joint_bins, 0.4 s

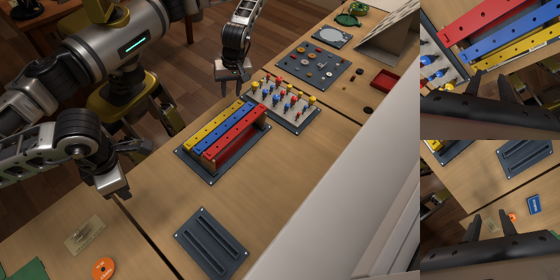R joints 103 74 -83 122 104 -105 -14, 340 -300 1023, 0 0 -100, 90 -44 0, 40. L joints 106 49 -102 127 98 -83 29, 338 156 942, 1 0 -100, -75 -66 0, 36. Torso joints 374. Base. Camera 635 -351 1527, -34 44 -83, 81 59 -2

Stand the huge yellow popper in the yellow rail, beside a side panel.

128 128 128 128 128 129 128 92 131 170 117 128 121 125 145 84 129 128 128 128
